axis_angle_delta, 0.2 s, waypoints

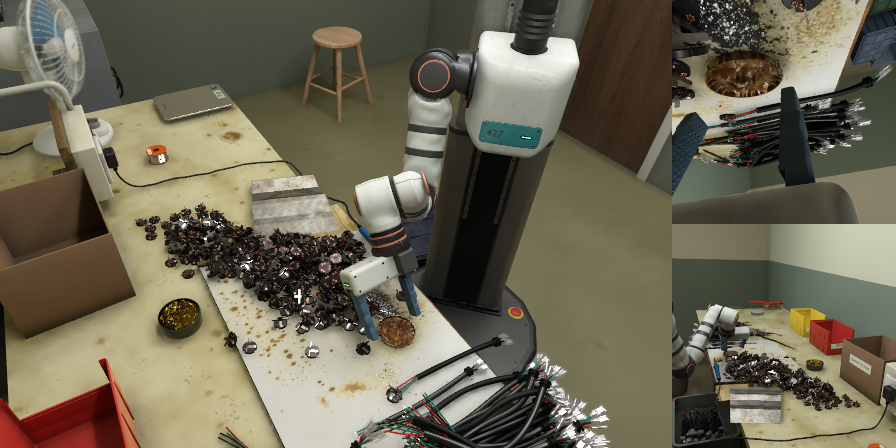R 477 -125 41, 38 44 -82, -76 65 0, 82. Camera 1051 -100 725, -73 -21 -65, -28 96 0

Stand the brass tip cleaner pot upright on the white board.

position: 1.1 -2.2 1.8; rotation: -0.04 0.00 -1.00 5.7; gripper: 9.5
